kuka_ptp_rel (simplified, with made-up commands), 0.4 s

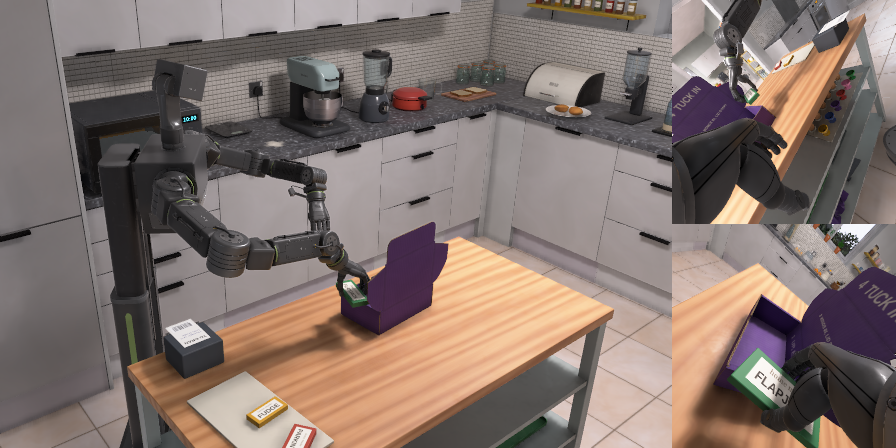R joints 78 61 -92 101 65 -46 29, 565 -255 120, -1 0 -100, 94 34 -1, 47, tips 14 10 105, 18 69 105, 3 69 105, -10 68 102, -23 66 92. L joints 52 46 -59 105 89 -64 -36, 472 103 119, 0 -5 -100, -13 99 -5, 60, tips 13 -3 105, 18 -75 105, 4 -75 105, -11 -76 102, -23 -75 91. Torso joints 794. Base. Camera 407 -1911 1107, 6 90 -42, 100 -6 1

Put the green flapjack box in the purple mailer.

R: PTP_REL {A1 -0.81, A2 -18.86, A3 4.05, A4 -27.03, A5 19.00, A6 -0.74, A7 -31.12}
R: GRIP(31.9)
L: PTP_REL {A1 -0.02, A2 0.06, A3 0.01, A4 0.11, A5 -0.01, A6 0.02, A7 0.05}
L: GRIP(59.5)
